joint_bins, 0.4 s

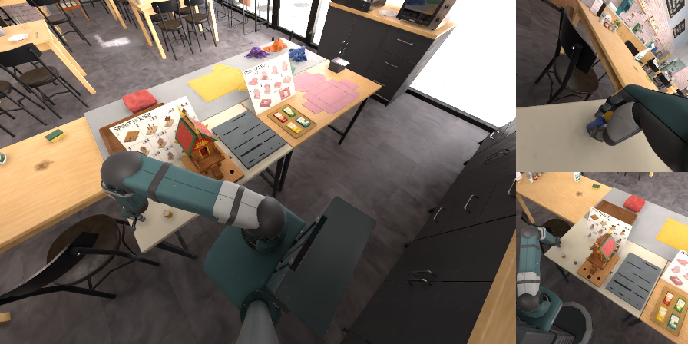R joints -27 64 92 -12 0, 605 290 13, 0 0 -100, 89 45 0, 18, tips 15 31 124, 21 64 125, 3 64 125. Torso joints 726. Base. Head -51 58. Camera -16 120 864, 34 -41 -85, -77 -63 0

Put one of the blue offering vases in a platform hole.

128 122 131 130 128 7 128 129 127 128 127 128 129 127 128 128 128 128 128 128 128
